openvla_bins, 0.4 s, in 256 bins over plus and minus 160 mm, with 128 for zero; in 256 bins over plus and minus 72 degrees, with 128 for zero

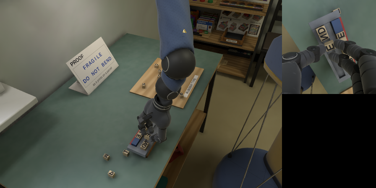R 35 152 874, -17 66 73, -56 -68 48, 9, tips 0 -18 176, 15 19 178, -15 10 175. Camera 797, -4 -75 -66

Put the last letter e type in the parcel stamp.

130 136 133 128 128 128 0 128 128 128 128 128 128 128 128 128
